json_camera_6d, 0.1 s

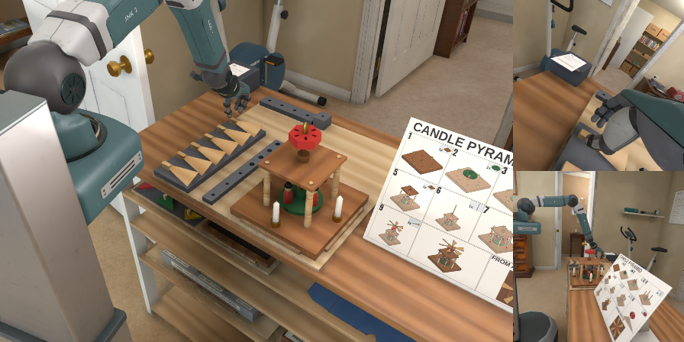R -67 -181 1449, -14 64 75, 66 -51 56, 23, tips 15 28 124, 24 66 125, 7 66 125. Base. Camera 843, -1 -78 -63
{"arm": {"position": [-0.067, -0.181, 1.449], "rotation": [-0.743, -0.568, 0.353, 0.655, -0.511, 0.556], "gripper": 0.023, "thumb": [0.015, 0.028, 0.124], "index": [0.024, 0.066, 0.125], "middle": [0.007, 0.066, 0.125]}, "base": [0.000, 0.000, 0.000]}

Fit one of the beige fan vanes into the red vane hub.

{"arm": {"position": [-0.067, -0.176, 1.453], "rotation": [-0.743, -0.568, 0.354, 0.656, -0.511, 0.556], "gripper": 0.023, "thumb": [0.015, 0.028, 0.124], "index": [0.024, 0.066, 0.125], "middle": [0.007, 0.066, 0.125]}, "base": [0.000, 0.000, 0.000]}
